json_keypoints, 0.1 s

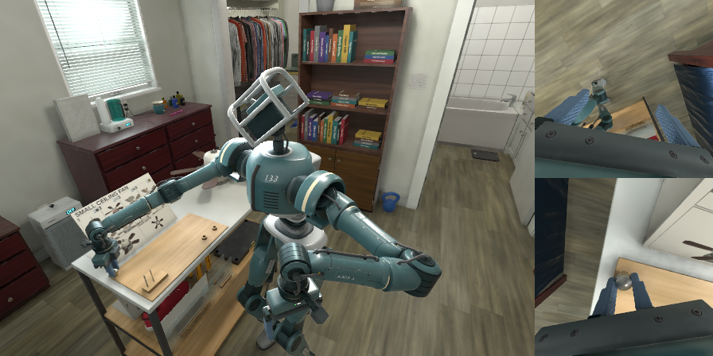R 600 -391 37, -1 -1 -100, -67 -74 1, 25. L 349 370 263, 1 0 -100, 93 -36 1, 110. Base. Camera 655 650 906, -57 -66 -49, -74 67 -4
{"right": {"points": [601.4, -390.1, 157.0, 615.4, -374.6, 36.8, 585.4, -407.5, 37.3]}, "left": {"points": [348.1, 369.7, 382.6, 409.4, 346.5, 263.0, 288.4, 393.2, 262.2]}, "base": [0.0, 0.0, 0.000]}

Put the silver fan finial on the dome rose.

{"right": {"points": [601.4, -390.1, 168.0, 607.1, -383.7, 47.9, 593.6, -398.4, 48.2]}, "left": {"points": [348.1, 369.7, 382.6, 409.6, 346.5, 263.0, 288.3, 393.2, 262.2]}}
